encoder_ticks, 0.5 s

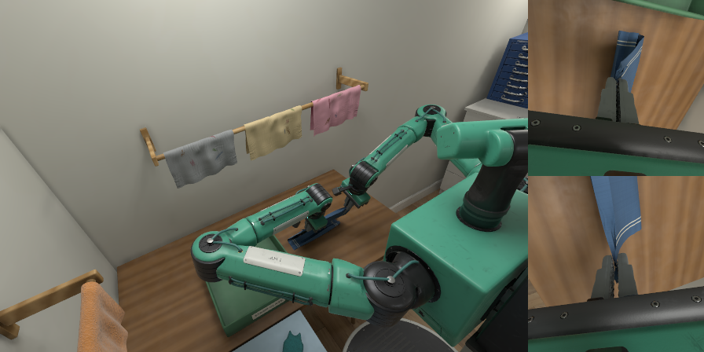R joints 100 24 -101 124 77 -83 12, 467 -35 949, 30 -1 -95, 95 -2 30, 6. L joints 98 48 -99 134 75 -83 -4, 463 168 954, 30 -1 -95, 95 -2 30, 2. Torso joints 592. Base. Camera -103 559 1730, 74 -32 -60, -48 -87 -13
3189,2325,905,3463,2923,1103,2189,6,3169,2597,925,3578,2896,1107,2007,2,592,0,0,2048

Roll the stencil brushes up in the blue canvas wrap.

3144,2324,895,3471,2948,1118,2196,5,3135,2597,896,3591,2918,1123,2019,3,592,0,0,2048
